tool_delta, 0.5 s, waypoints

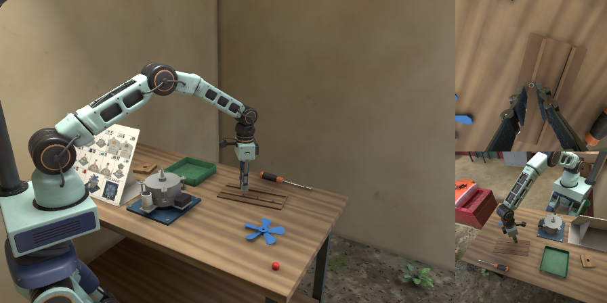R 61 679 1269, 0 100 0, -15 0 99, 20. Base. Camera 742, 0 39 92, 100 0 0

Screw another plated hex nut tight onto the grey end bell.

R501501525500499501500 B500500500
